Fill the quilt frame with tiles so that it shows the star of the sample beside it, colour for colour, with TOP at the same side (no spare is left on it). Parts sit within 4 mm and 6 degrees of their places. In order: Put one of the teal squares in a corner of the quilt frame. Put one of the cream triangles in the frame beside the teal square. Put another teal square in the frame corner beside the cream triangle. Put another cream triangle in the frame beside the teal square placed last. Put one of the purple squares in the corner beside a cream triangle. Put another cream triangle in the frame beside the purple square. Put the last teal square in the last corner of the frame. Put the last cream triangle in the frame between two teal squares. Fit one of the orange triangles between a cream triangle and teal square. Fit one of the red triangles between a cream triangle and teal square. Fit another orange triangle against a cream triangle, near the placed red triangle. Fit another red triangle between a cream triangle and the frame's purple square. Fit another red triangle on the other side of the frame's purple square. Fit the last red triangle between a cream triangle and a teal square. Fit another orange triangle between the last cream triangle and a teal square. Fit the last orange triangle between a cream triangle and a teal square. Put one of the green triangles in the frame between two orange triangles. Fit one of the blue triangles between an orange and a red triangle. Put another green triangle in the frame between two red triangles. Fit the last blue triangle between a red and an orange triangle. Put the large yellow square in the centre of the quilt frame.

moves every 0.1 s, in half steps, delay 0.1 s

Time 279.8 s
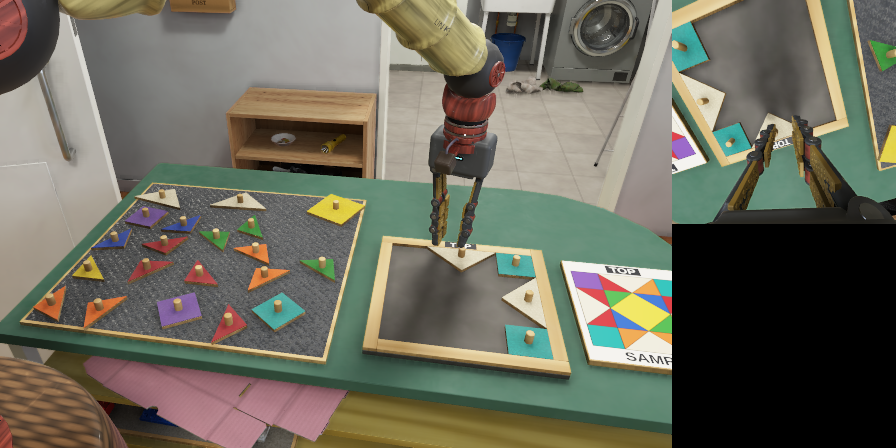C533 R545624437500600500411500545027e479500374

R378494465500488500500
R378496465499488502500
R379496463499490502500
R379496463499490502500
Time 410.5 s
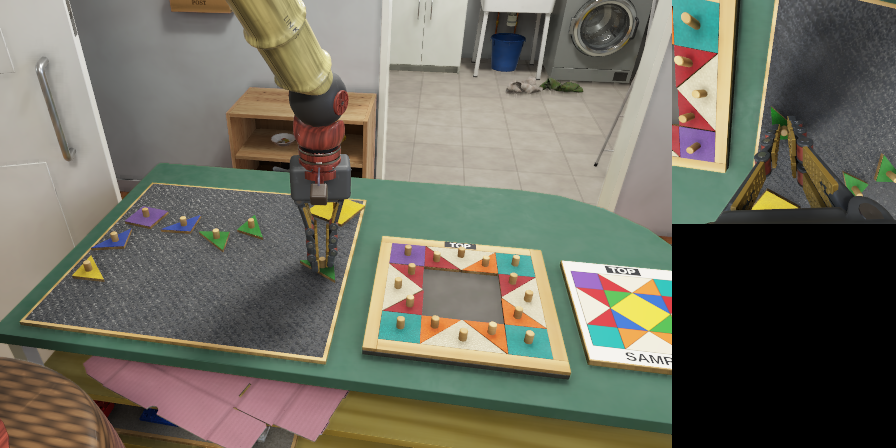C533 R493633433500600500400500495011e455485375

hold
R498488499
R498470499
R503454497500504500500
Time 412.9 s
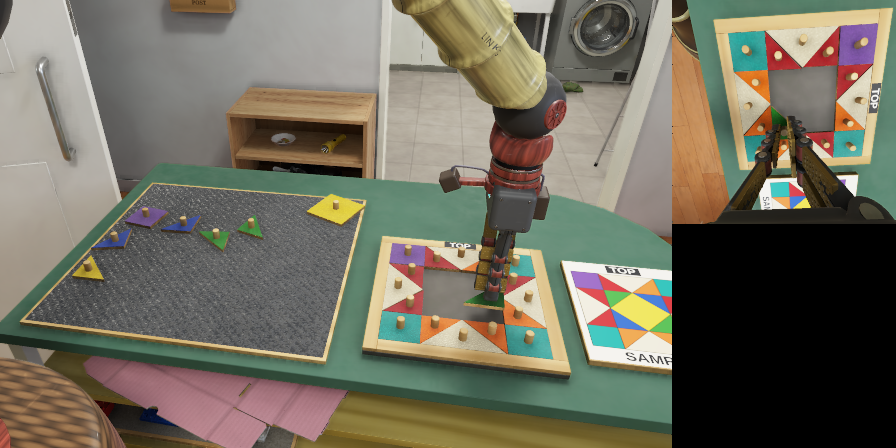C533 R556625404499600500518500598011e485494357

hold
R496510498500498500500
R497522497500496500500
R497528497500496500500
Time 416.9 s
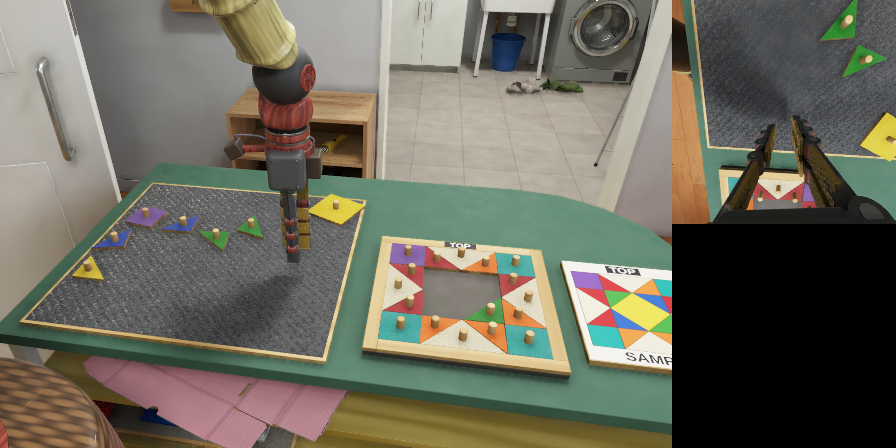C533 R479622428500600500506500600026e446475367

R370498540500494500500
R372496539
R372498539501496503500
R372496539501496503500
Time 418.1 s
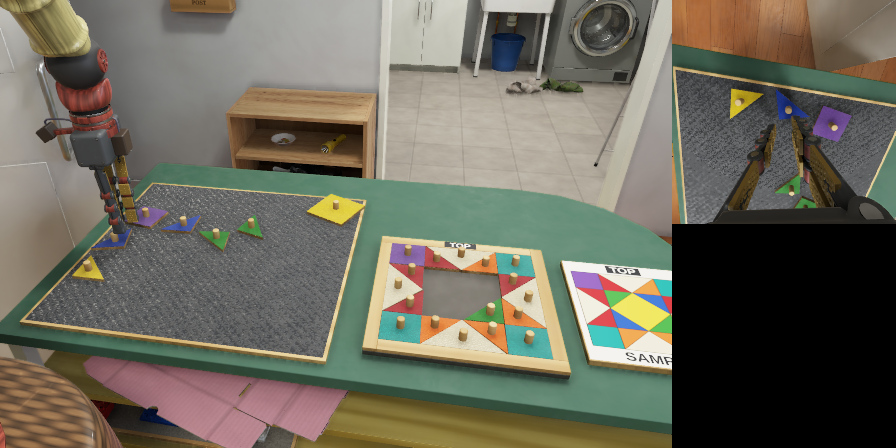C533 R400626453501600500496500600026e406478382

R478502506
hold
hold
hold
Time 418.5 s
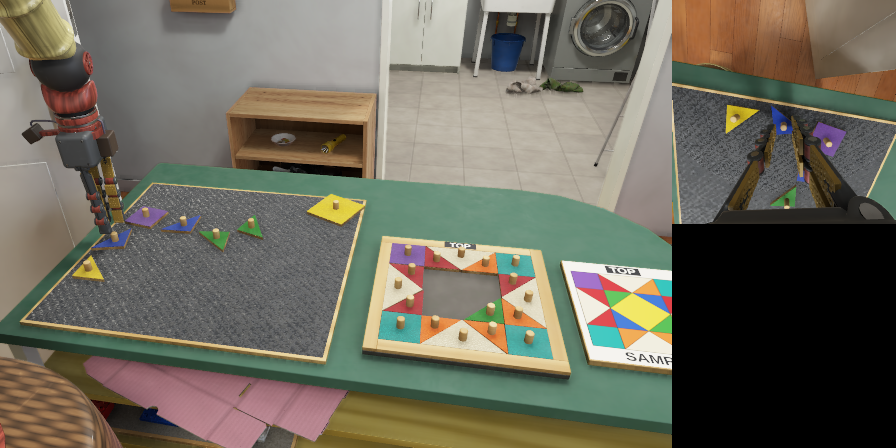C533 R395627454500600500495500600026e402480383

hold
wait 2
R504498500
hold
R503496497
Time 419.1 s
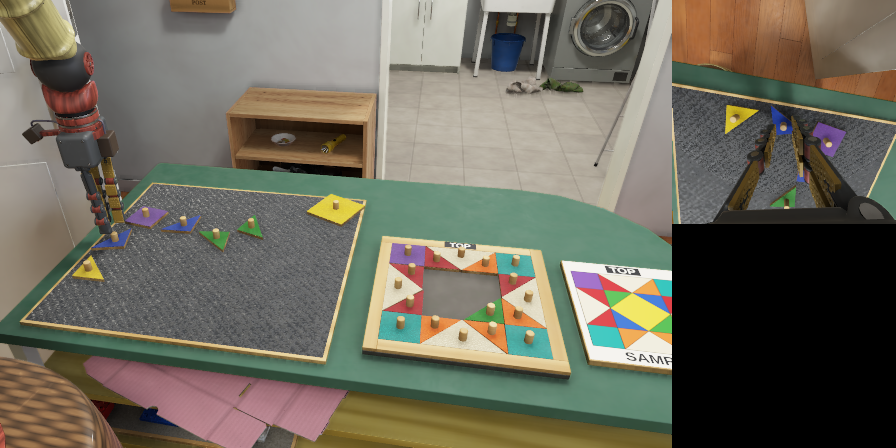C533 R395627454500600500495500600026e402480384

hold
hold
R500512496
R500524496
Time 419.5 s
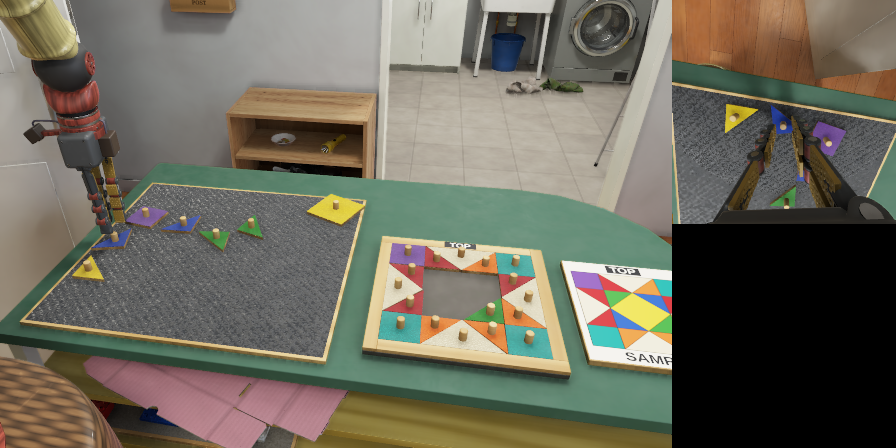C533 R395627454500600500495500600026e402480383

R502528494
R501518498
R502508496
hold
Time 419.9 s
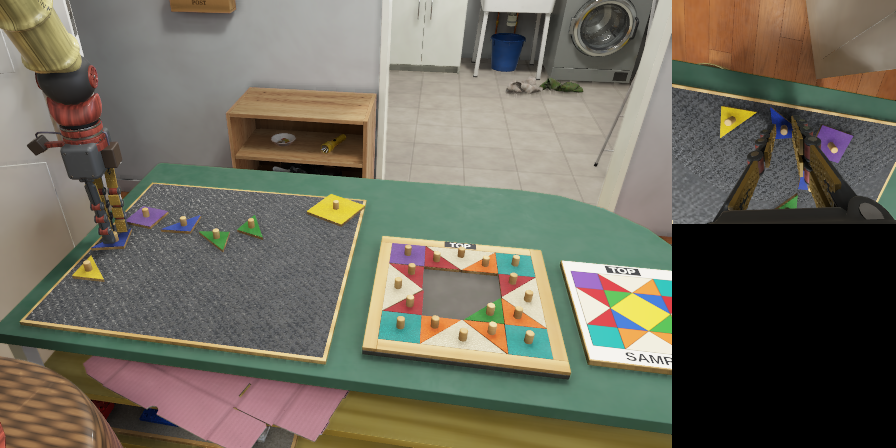C533 R395632454500600500495500600026e402483386

hold
hold
R501498498500500500483
hold
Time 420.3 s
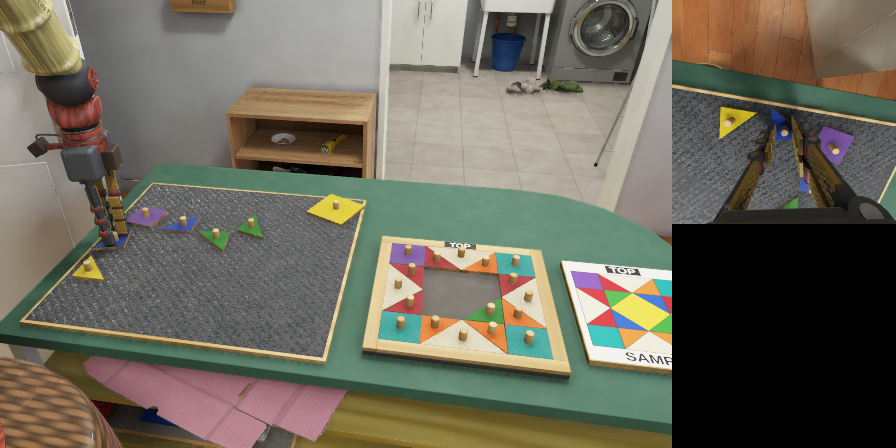C533 R395633454500600500495500600026e402483386

hold
hold
hold
hold
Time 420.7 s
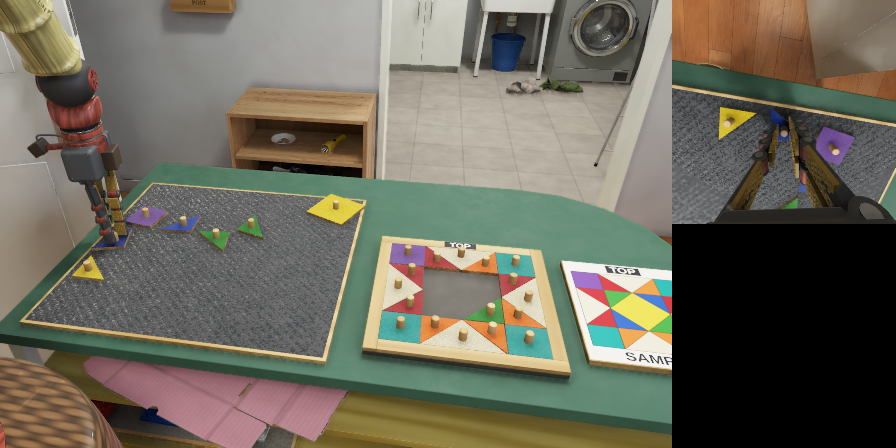C533 R395633454500600500495500600013e402484386

hold
hold
R501494498500500500497
R503480499
R505462498
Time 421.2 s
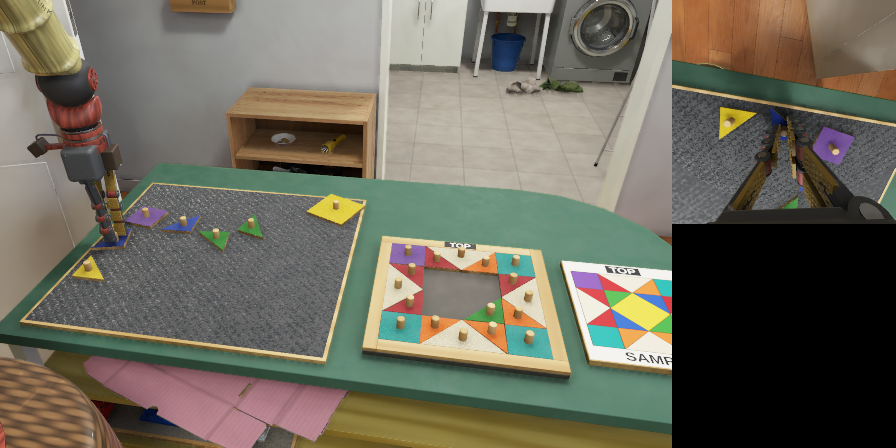C533 R395633454500600500495500600011e402484386

R515450496500496500500
R530448491500492500500
R560456487499486502500
R590468482499480502500
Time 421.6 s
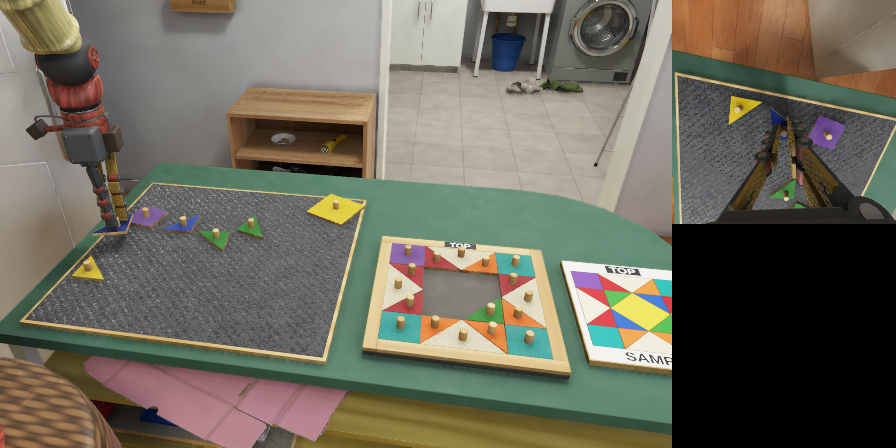C533 R399623453500600500491500600011e404478382

R614484477500476500500
R626494476500472500500
R629498473500470500500
R632498472501470498500
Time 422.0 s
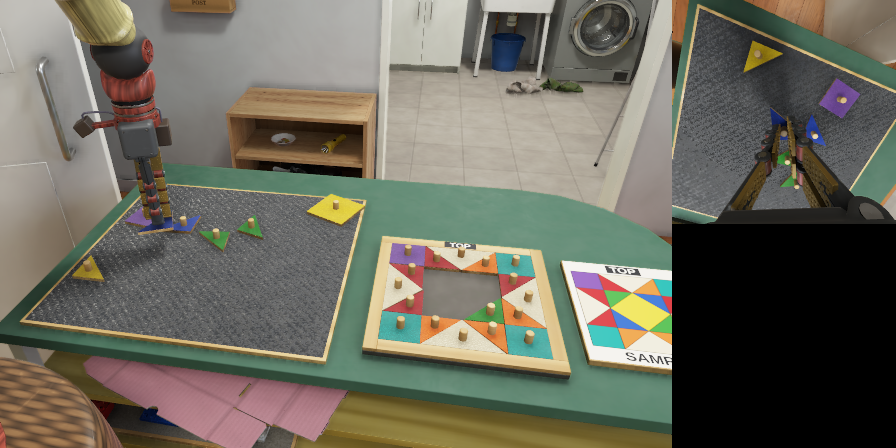C533 R423621449499600500473500596011e415475378

R632496472501470498500
R629498473499470497500
R631498474499470497500
R631498474499470497500
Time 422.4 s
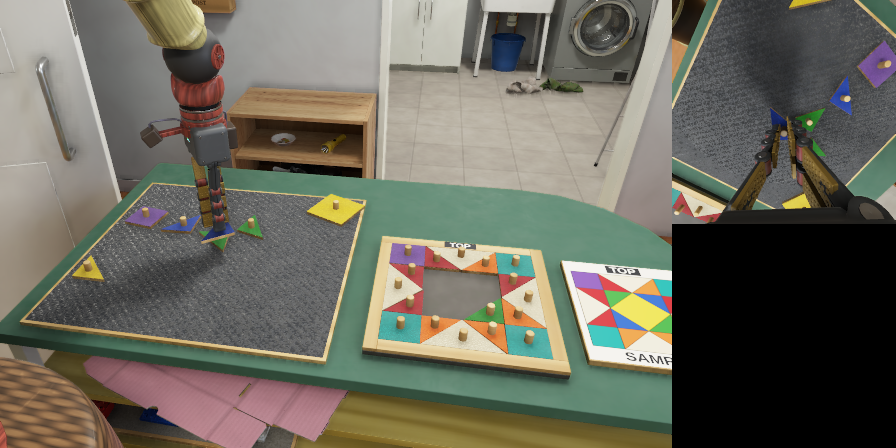C533 R451621443499600500453499588011e429474375

R631498474501470498500
R631498474501470498500
R631498474501470498500
R630496475499470497500
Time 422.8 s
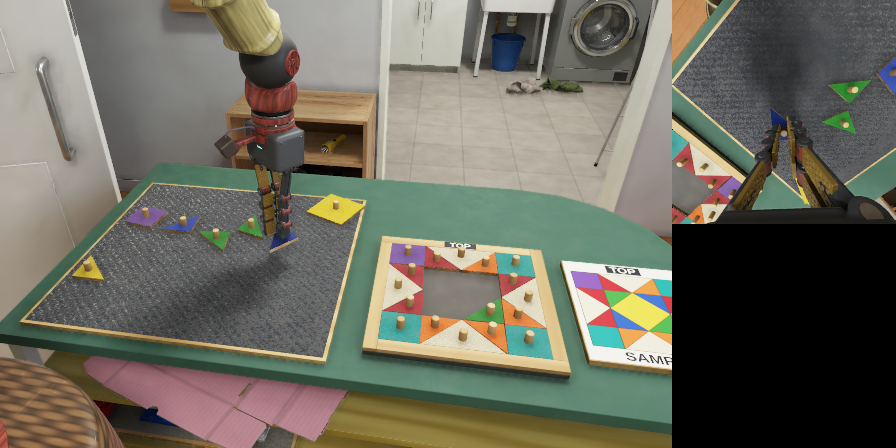C533 R478621438499600500435499576011e443477373

R628498475499470497500
R628498475499470497500
R628498475501470498500
R628498475501470498500
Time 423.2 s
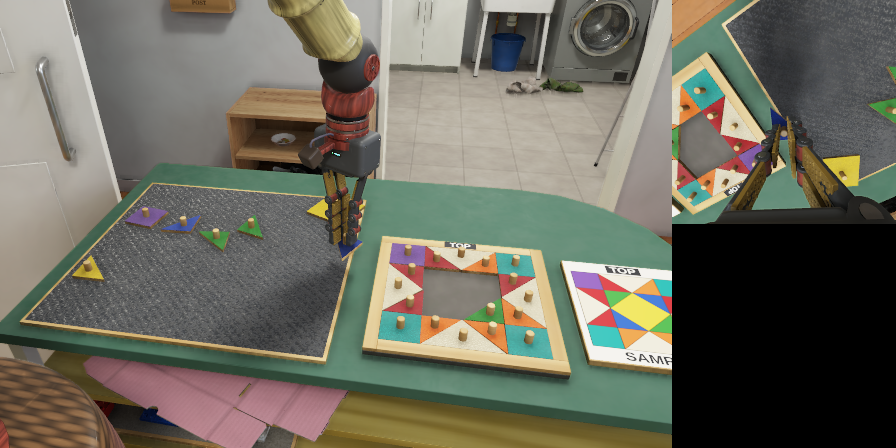C533 R506621433499600500420499560011e457481371

R628498475501470498500
R627500474500470496500
R627504474500470496500
R626508476501472498500
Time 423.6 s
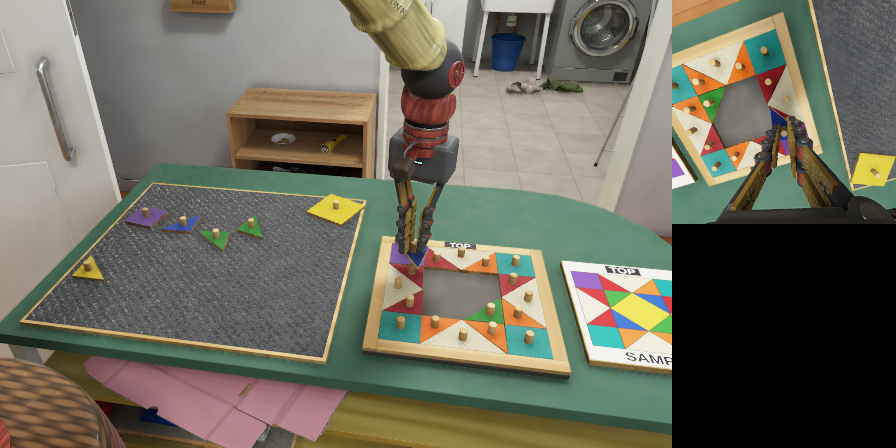C533 R533621427499600500409499541011e471489368

R616510478501474498500
R600512480501476498500
R567508485502482496500
R534504491
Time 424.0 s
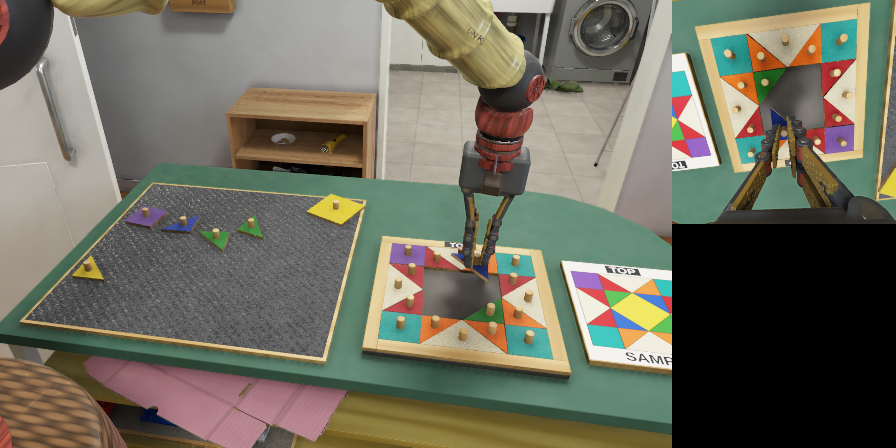C533 R557624423498600500403498523011e485501367

R510498498499498497500
hold
R497496501501500498500
R498496499501500498500
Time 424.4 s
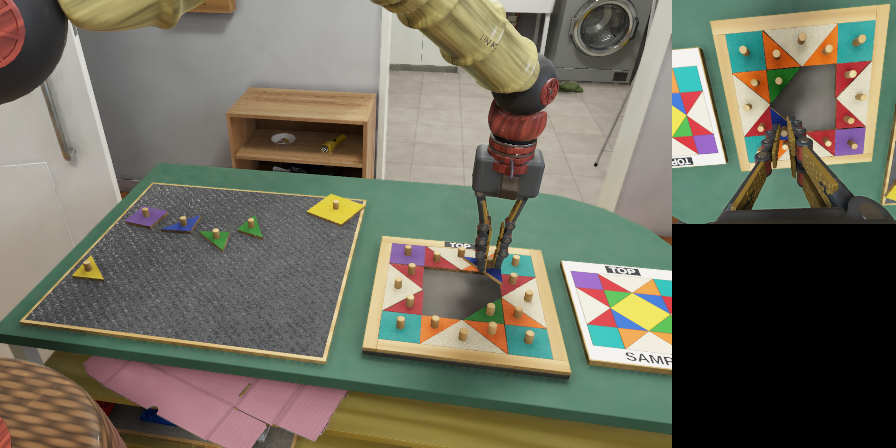C533 R560625423499600500402499521011e488504367

hold
R496498498
R494510498500498500500
R493522497
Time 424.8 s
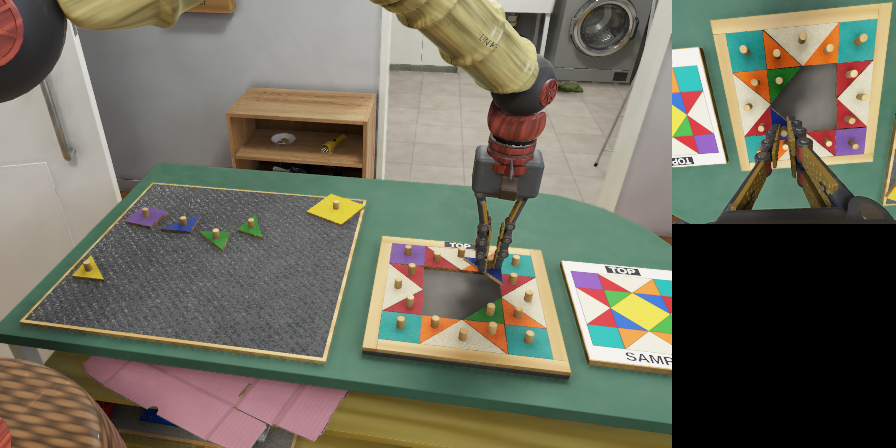C533 R560626423500600500402500520011e488504367

R493524497
R494520498
R496512498
R500508500
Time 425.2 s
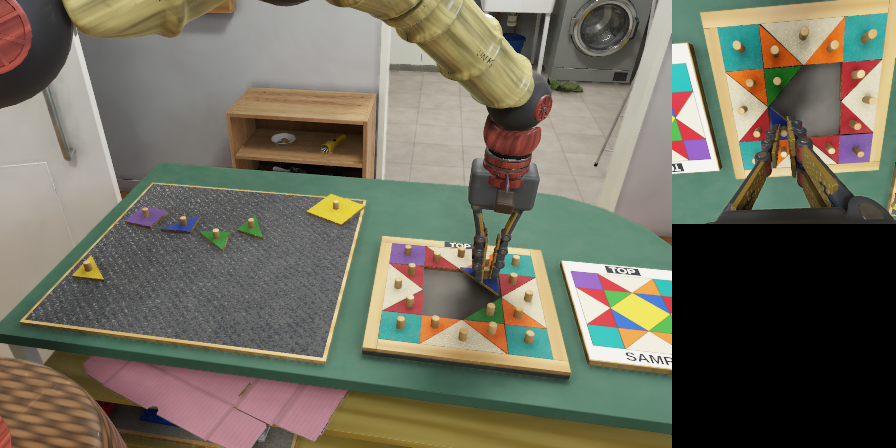C533 R559631422500600500402500520011e488506367

R504502502
R504500500
R504498500
hold
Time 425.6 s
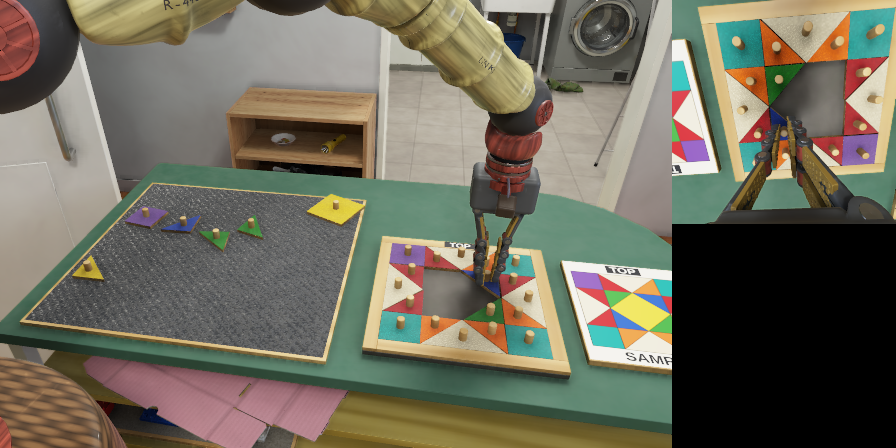C533 R560632423500600500402500520011e489508368

hold
hold
hold
R496498498500500500515
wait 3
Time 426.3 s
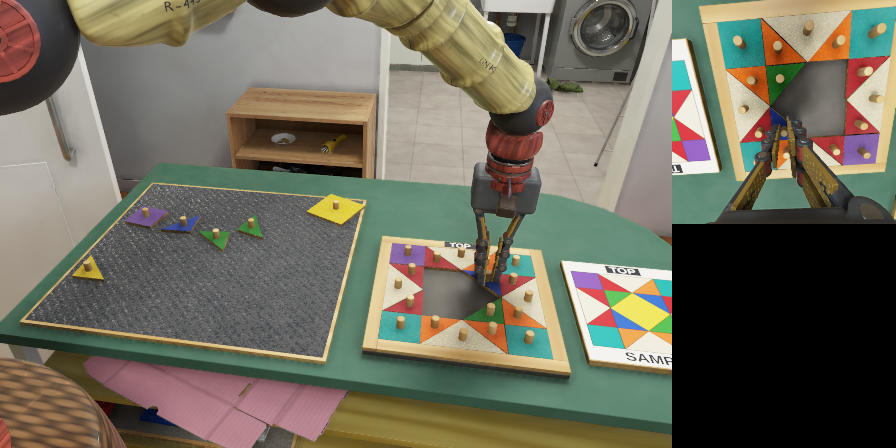C533 R561632423500600500402500520011e489509368

hold
hold
R499492497
R498482499
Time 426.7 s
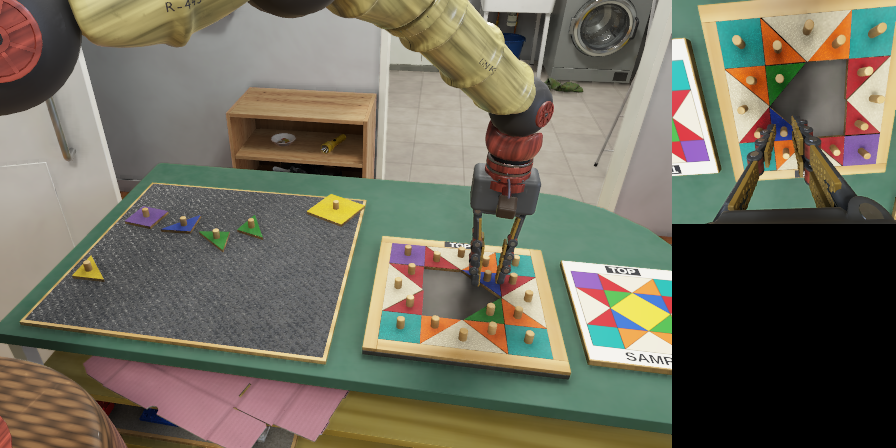C533 R561632423500600500402500520026e489509368

R496468500
R485458504
R468456508
R441464520
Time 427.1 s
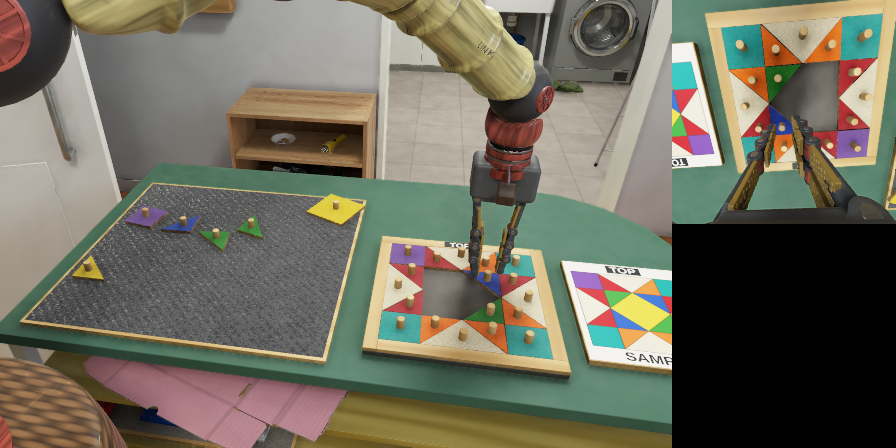C533 R559627424500600500402500520026e488505367

R414474533
R393486541
R381492545
R377496548
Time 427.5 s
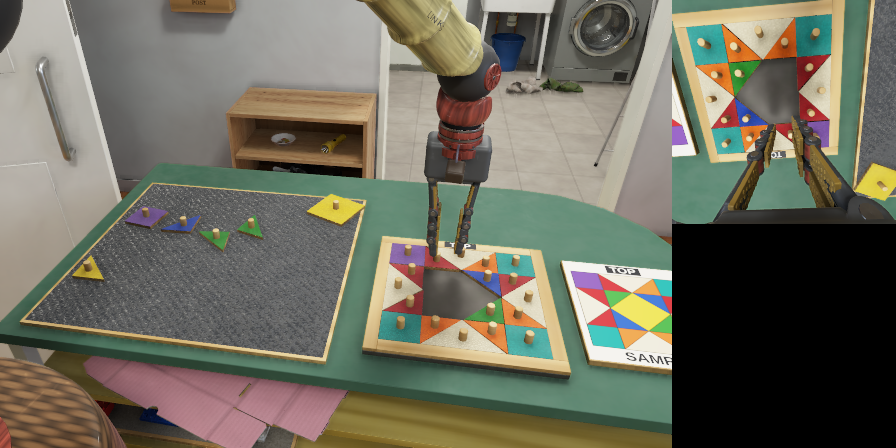C533 R541623431500600500402500520026e478496370

R377496548
R378496546
R378496546
R376496547
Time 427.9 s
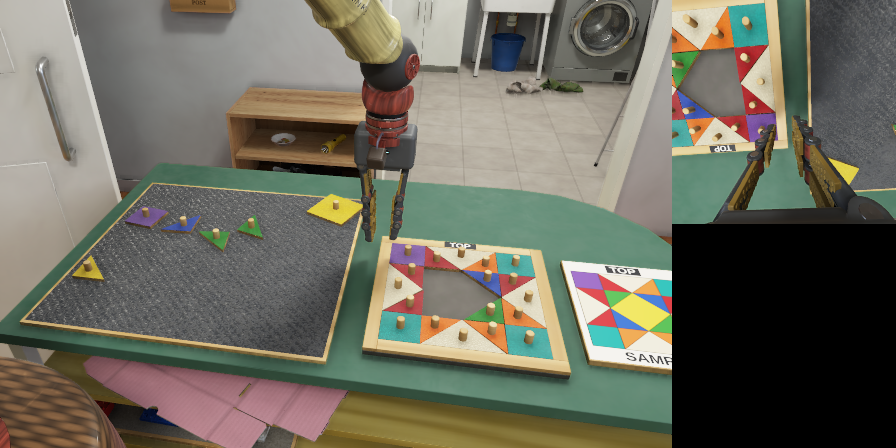C533 R515623441500600500402501520026e465490375

R376496547
R377496548502502501500
R378500546
R378504546
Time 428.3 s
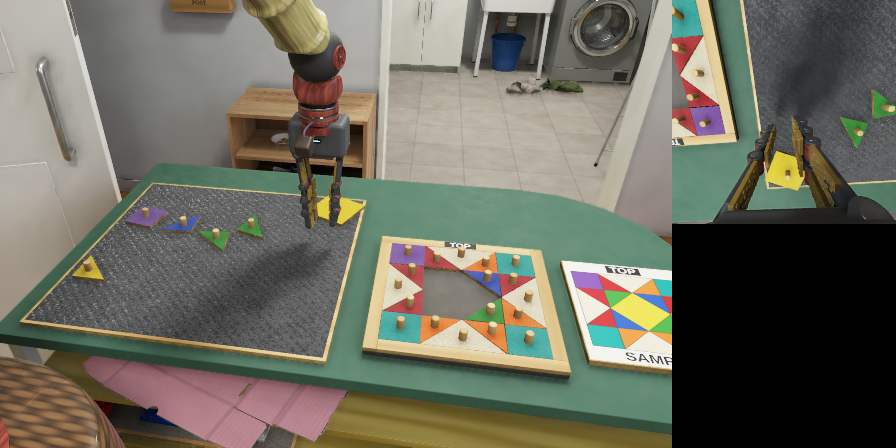C533 R489623452501600500402501521026e452486380

R380510546
R388512543
R401512538
R433508525
